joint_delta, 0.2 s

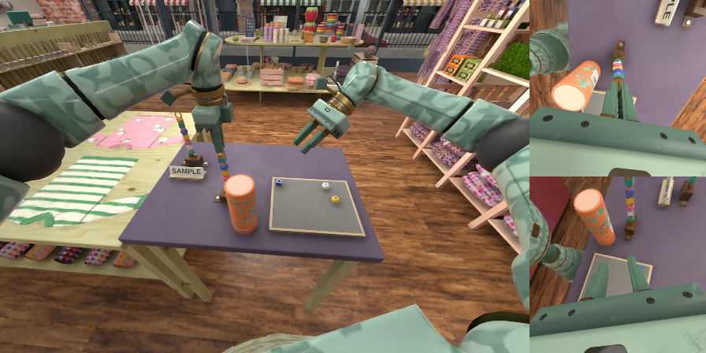R joints 90 52 -81 81 -79 95 -100, 502 -214 1184, -9 71 -70, 99 14 1, 32. L joints 101 3 -84 60 -129 123 86, 531 7 1194, 0 0 -100, 95 -32 0, 4. Torso joints 430. Base. Camera 118 -19 1471, 70 -16 -70, -23 -97 0

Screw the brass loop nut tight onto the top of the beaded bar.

R500500500500500500500500 L500497496493504502486532 B500500500
